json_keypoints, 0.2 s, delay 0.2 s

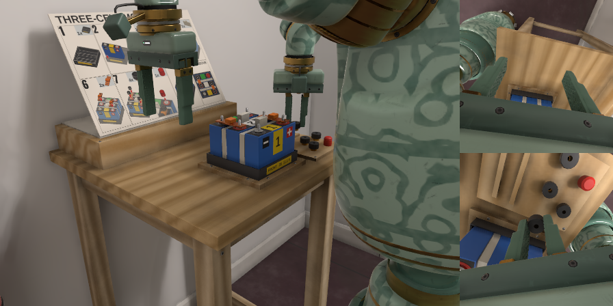R 356 -128 78, 1 0 -100, -80 -60 -1, 21. L 355 255 184, -1 0 -100, 100 0 -1, 80. Base. Camera -107 615 336, 63 -69 -36, -74 -67 -2
{"right": {"points": [354.8, -129.0, 197.8, 372.7, -116.1, 78.0, 339.5, -140.9, 77.5]}, "left": {"points": [355.8, 254.7, 303.5, 404.6, 254.6, 183.1, 304.8, 255.0, 184.0]}, "base": [0.0, 0.0, 0.000]}

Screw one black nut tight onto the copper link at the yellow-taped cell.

{"right": {"points": [345.3, -92.5, 259.2, 349.8, -83.7, 139.1, 342.4, -102.8, 139.2]}, "left": {"points": [355.7, 254.9, 303.5, 404.5, 254.8, 183.1, 304.7, 255.2, 184.0]}}
